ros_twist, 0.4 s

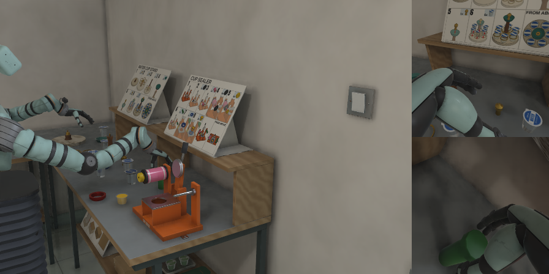R 700 -136 90, 0 0 -100, 98 -18 0, 58, tips 12 4 105, 18 75 105, 3 75 105. L 490 265 252, 46 -54 -70, -77 -64 0, 76, tips 13 5 104, 18 -83 106, 3 -84 105. Base. Camera -50 -1712 731, 51 81 -27, 85 -53 0

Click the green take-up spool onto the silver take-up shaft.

right_twist: {linear: {x: 0.000, y: 0.000, z: 0.000}, angular: {x: 0.00, y: 0.00, z: 0.00}}
right_gripper: {position: 0.046}
right_thumb: {thumb_x: 0.000, thumb_y: 0.016, thumb_z: 0.000}
right_index: {index_x: 0.000, index_y: -0.017, index_z: 0.000}
right_middle: {middle_x: 0.000, middle_y: -0.017, middle_z: 0.000}
left_twist: {linear: {x: 0.000, y: 0.000, z: 0.000}, angular: {x: 0.00, y: 0.00, z: 0.00}}
left_gripper: {position: 0.077}
left_thumb: {thumb_x: 0.000, thumb_y: 0.000, thumb_z: 0.000}
left_index: {index_x: 0.000, index_y: 0.000, index_z: 0.000}
left_middle: {middle_x: 0.000, middle_y: 0.000, middle_z: 0.000}
cmd_vel: {linear: {x: 0.000, y: 0.000}, angular: {z: 0.000}}
